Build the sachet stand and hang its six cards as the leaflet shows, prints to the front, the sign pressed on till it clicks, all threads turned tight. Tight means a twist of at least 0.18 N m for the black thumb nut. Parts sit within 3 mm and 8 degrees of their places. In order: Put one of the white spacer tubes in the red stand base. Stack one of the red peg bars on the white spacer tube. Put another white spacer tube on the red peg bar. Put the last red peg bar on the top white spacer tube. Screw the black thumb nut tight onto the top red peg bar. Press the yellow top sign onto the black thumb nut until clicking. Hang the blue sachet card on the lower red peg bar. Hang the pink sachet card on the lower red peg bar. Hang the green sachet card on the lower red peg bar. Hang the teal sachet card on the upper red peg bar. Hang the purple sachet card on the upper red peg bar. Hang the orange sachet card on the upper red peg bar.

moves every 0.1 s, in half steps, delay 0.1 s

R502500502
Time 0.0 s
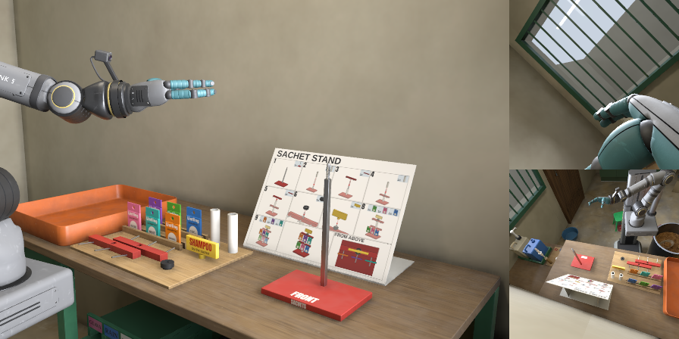C511 R475503476580492560560498420081t513490603i518589604m503590605e346497480

R502496500
R502482500e500482500
R502464500e500464500
R502446502e500450500
R502436502e498446498
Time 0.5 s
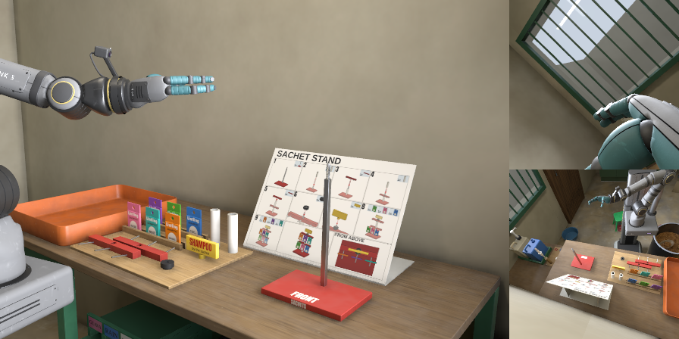C511 R475500476580492559560498420081t513490603i518589604m503590605e346493480

R502436502e498446498
R502440500e498446498
R502446500e500446500
R502452502e502446500
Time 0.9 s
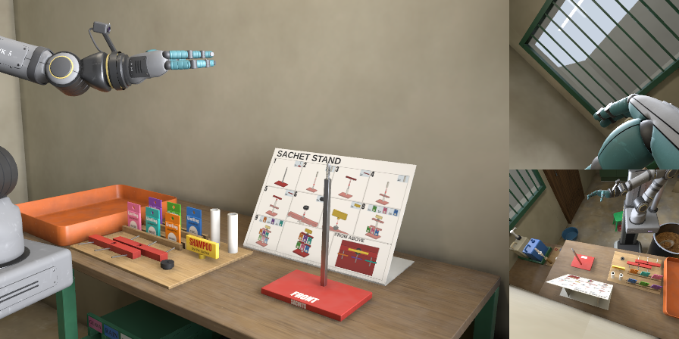C511 R475489476580492559560498420081t513490603i518589604m503590605e346484479

R502466502e503450505
hold
hold
hold
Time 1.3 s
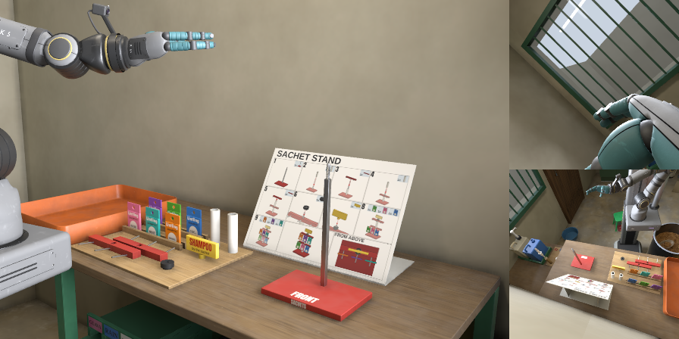C511 R475484476580492560560498420081t513490603i518589604m503590605e346477480

R504498501
hold
hold
R508506517496496501500t500501501i500499501m500498500
R517514535492492501500t500507501i500493501m500493500
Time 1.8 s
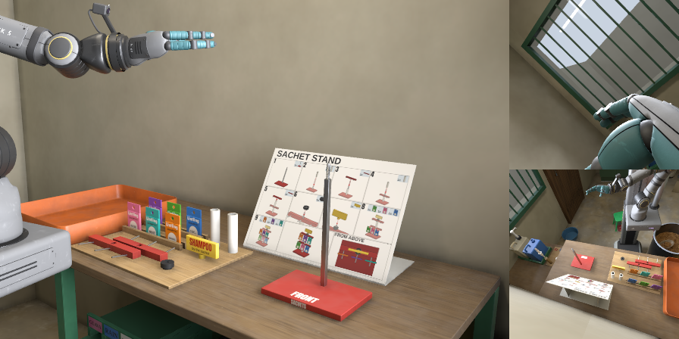C511 R475484476580492560560498420081t513490603i518589604m503590605e347477480

R530524563484486502500t500511501i500488501m500488500
R540534586480480501500t500514501i500490500m500488500
R545546611473474502500t500512500i500494499m500488500
R544556629471470502500t500510500i500493499m500490500e572474502
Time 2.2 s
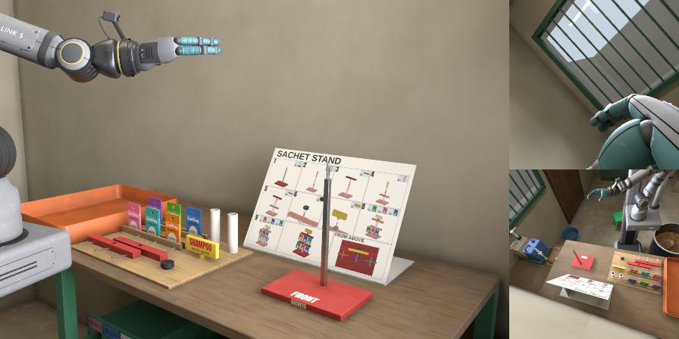C511 R480488487575498567566491426062t513502605i518576606m503577605e354474480

R539562639472470500500t500505500i500497500m500495500e578476503
R531566642474470498500t500503500i500496500m500497500e581480499
R522568643478470497500t500503500i500499500
R512568643480470497500t501512499i500493500m500496500
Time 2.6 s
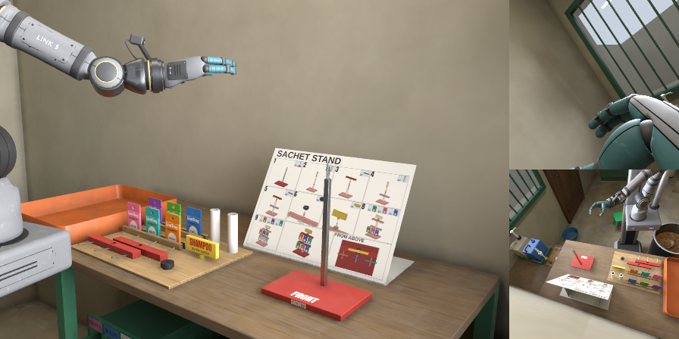C511 R486499510562510578578480440049t513509605i518571606m503570605e367470480

R502570642480472497500t500500499i500501500m500499500
R492572642482474497500t500497500i500499500
R482572641484476496500
R475574638486478496500
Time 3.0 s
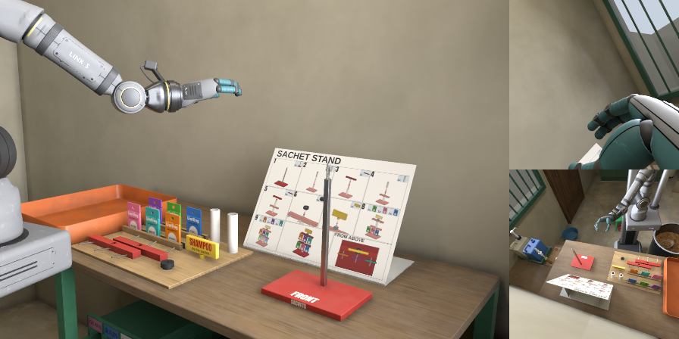C511 R485511535549518585586473456045t513511604i518569606m504568605e384469477

R465572634486480496500t500499500
R457574631486482498500
R446576628488484500500
R438578625488488502500e590542535
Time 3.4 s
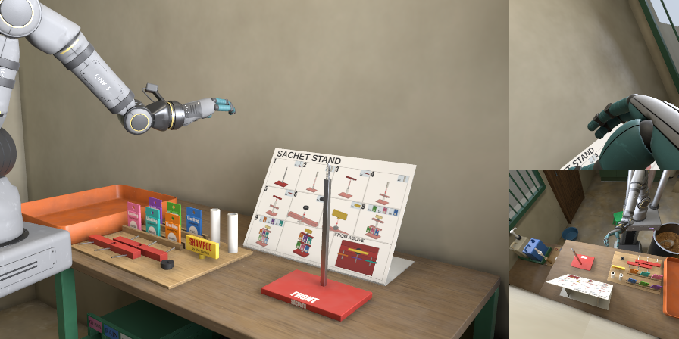C511 R479524558540524589589468468046t513510604i518569606m504568605e402474478

R429578619485490506500e576544547
R422578612483492508500e561544557
R415578601480496511500e544542563
R411580590478498515500
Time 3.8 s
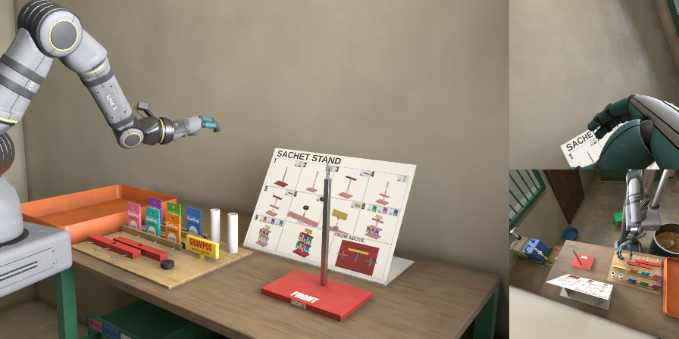C511 R466537577534532588592469476046t513510604i518569606m504568605e413481487

R406582582475498519500
R399584573469498522500
R393586560464498525500
R388588549457496530500
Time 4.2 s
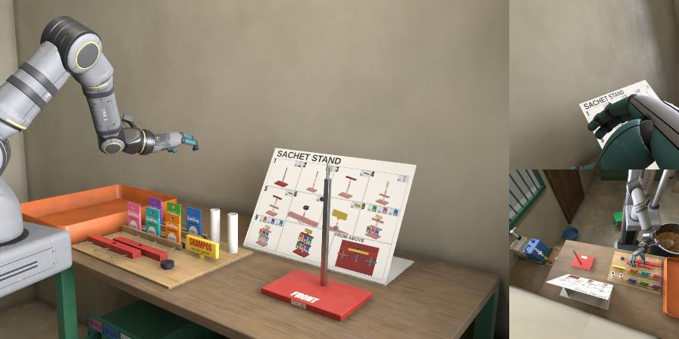C511 R450552591530549582595475481046t513510604i518569606m503568605e415487498

R388586535453494532500e495526548
R391582525453490534500
R403570513455488532500
R419556505462488527500
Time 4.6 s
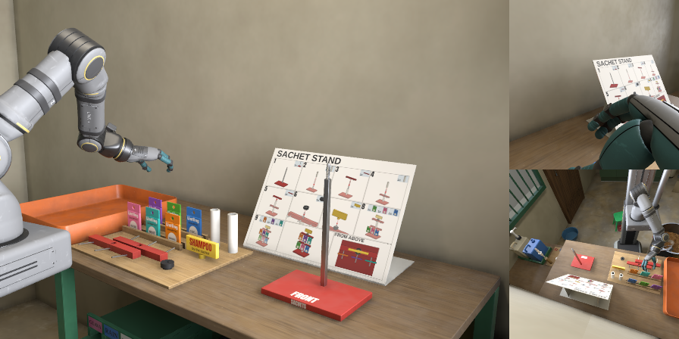C511 R430567596516573567599489489046t513510604i518569606m503568605e414492506

R441540500471492520500
R458528500480494515500
hold
R490506501
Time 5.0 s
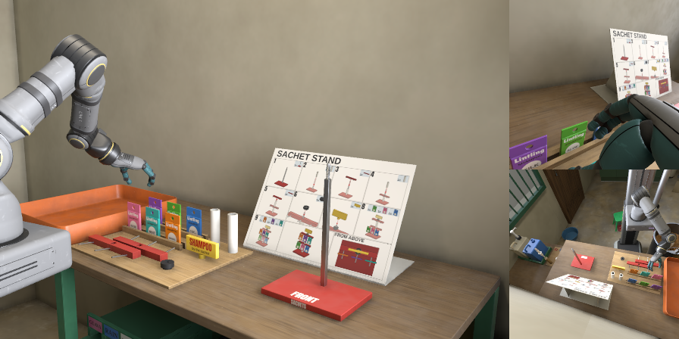C511 R420575596504584554600499495046t513510604i518569606m503568605e414494509

R498500500
hold
hold
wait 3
R504498501
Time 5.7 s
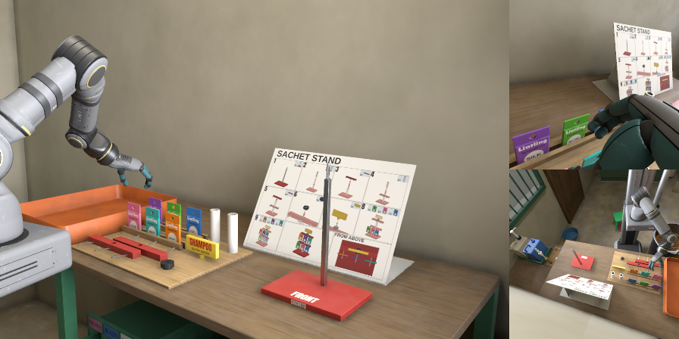C511 R419575596503585553600500495046t513510604i518569606m503568605e414494509

hold
hold
R502500498
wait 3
B500497498
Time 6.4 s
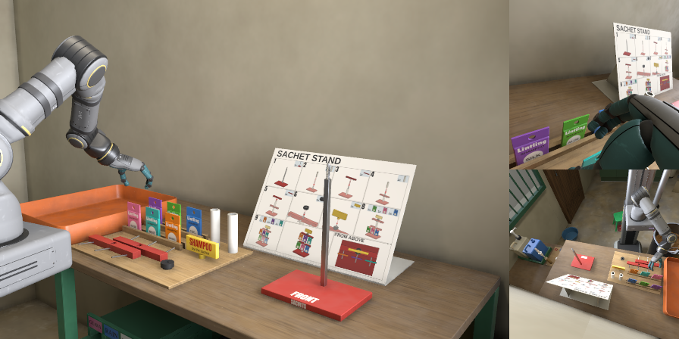C511 R419575596503585553600500495046t513510604i518569606m504568605e414494509

B501486492
B503472483
B504458475
B504448470
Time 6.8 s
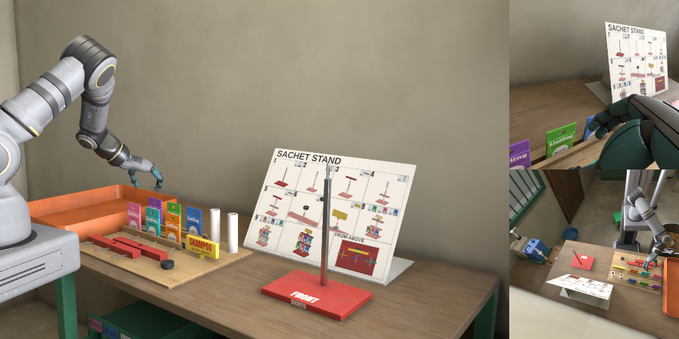C511 R435575590505585553600500490046t513510604i518569606m503568605e426493502

B504442466
B504440464
B504442466
B504448470
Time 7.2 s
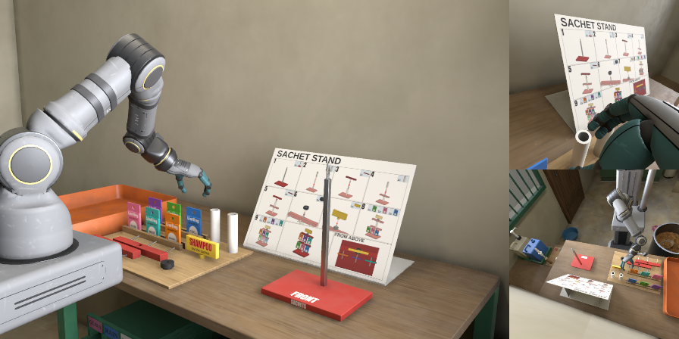C511 R471575572510585552598500480046t513510604i518569606m503568605e453494487

B503459475
B502472483
B501487492
hold
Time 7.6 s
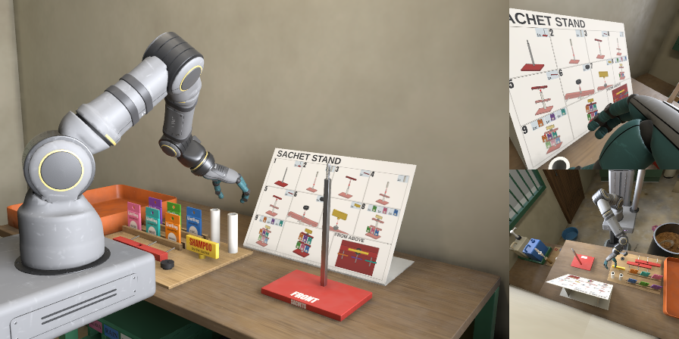C511 R490575561513585552597500475046t513510604i518569606m503568605e466494477

hold
hold
hold
R499518504
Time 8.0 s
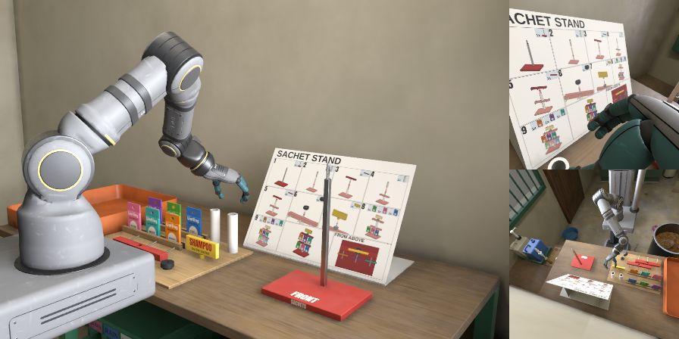C511 R489575562513585551597500475046t513510604i518569606m503568605e466494477

R496538512
R496554518500498500500
R495560520
R497556520
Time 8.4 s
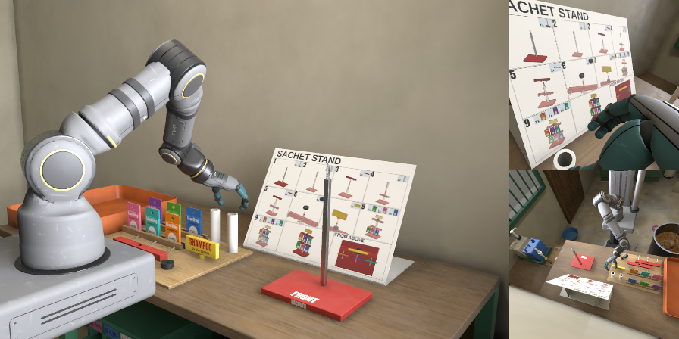C511 R488583564513585551597500476046t513510604i518569606m504568605e467498482

R501548520
R505540519
R506532517
R504520513
